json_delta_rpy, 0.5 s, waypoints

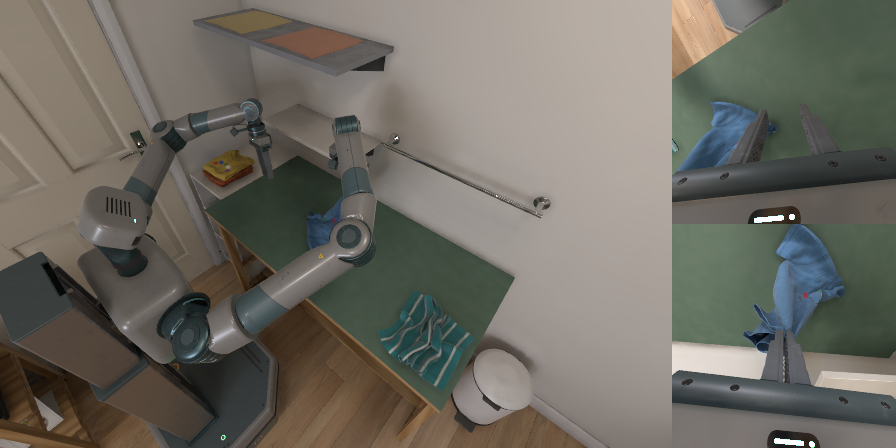R 729 -160 313, 26 8 -96, -1 100 8, 3. L 635 206 222, -9 -26 -96, 25 93 -27, 51. Base. Camera 59 -665 995, 52 44 -73, 66 -75 2

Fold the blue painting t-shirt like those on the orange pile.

{"right": {"position": {"x": -0.3, "y": 0.1, "z": 0.2}, "rotation": {"roll": 0.0, "pitch": 0.0, "yaw": 0.1}, "grip": 0.01}, "left": {"position": {"x": -0.1, "y": 0.0, "z": 0.1}}, "base": {"forward": 0.0, "left": -0.2, "turn_left": 0.0}}
